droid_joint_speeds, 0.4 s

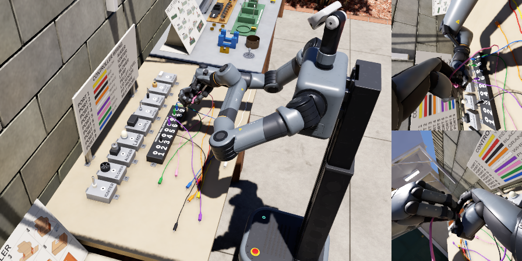R joints 29 17 -13 76 120 -72 -2, 546 26 223, -60 80 4, 79 57 23, 1, tips 17 33 107, 25 56 109, 6 45 64, -14 42 57. L joints 57 44 -66 126 22 -83 24, 539 9 241, 46 38 -80, -61 79 3, 4, tips 17 -35 123, 24 -57 124, 6 -55 124, -13 -41 57. Torso joints 742. Base. Camera 111 1420 1361, 21 -72 -66, -95 -31 3

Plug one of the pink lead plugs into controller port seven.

[0.00, 0.00, 0.00, 0.00, 0.00, 0.00, 0.00, 0.93, 0.003, -0.012, 0.001, 0.000, 0.014, 0.001, 0.000, 0.000, 0.000, 0.000, 0.000, 0.000, 0.00, 0.00, 0.00, 0.00, 0.00, 0.00, 0.00, 1.00, 0.000, 0.000, 0.000, 0.000, 0.000, 0.000, 0.000, 0.000, 0.000, 0.000, -0.005, -0.001, 0.000, 0.000, 0.000, 0.000]
